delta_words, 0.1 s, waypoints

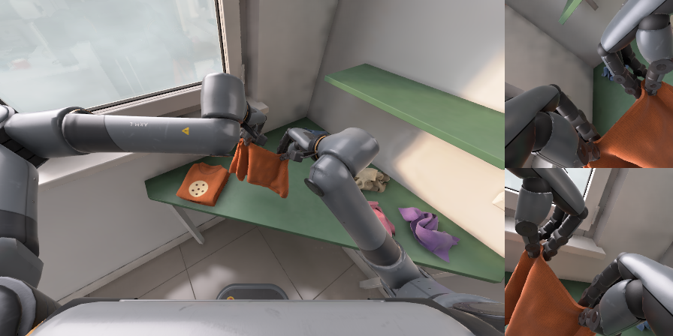R 91 369 358, -34 92 20, -7 -24 97, 0, tips 15 39 124, 24 53 125, 6 55 126, -13 47 121. L -7 336 386, -15 97 17, -56 6 -83, 0, tips 15 -36 124, 24 -51 125, 6 -53 125, -12 -44 119. Base. Head 0 50. Camera 1407, 0 77 64, 100 0 0

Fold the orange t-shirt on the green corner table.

R right 16 down 6 near 18 tipnear 1 ccw 1 tipright 2t506530486i499483491m500488494r500500500 L right 11 down 15 near 20 tipnear 2 ccw 1 tipright 1t505470487i498519491m500509495r500500500 B500500500 E502500
